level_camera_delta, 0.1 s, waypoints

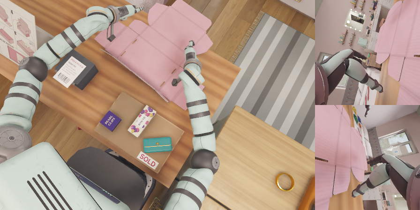R 169 906 442, 37 88 31, -19 -25 95, 81, tips 13 -10 103, 18 89 104, 3 90 105. L -88 893 633, 12 85 51, -88 32 -34, 61, tips 13 10 103, 13 -89 104, 5 -36 62. Base. Camera 976, 2 97 25, 100 -2 0

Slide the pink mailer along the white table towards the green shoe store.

R520495503506513499500t500500500i500501500m501500500 L501502500500500500499t501500500i500500500m500500501 B500500500
